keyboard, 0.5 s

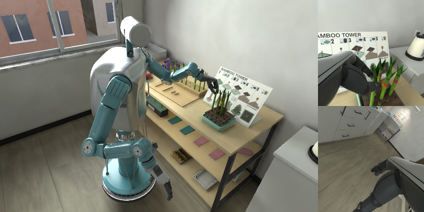R 26 821 523, 0 100 -1, 72 0 -69, 96, tips 15 -12 123, 21 106 124, 4 106 125. L 391 659 1118, 37 70 -61, -85 -1 -53, 1, tips 16 -35 124, 16 -57 126, 7 -45 63. Base. Camera 879, 1 57 82, 100 -2 0

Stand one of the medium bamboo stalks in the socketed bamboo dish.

L> f8 w1 l1 x1
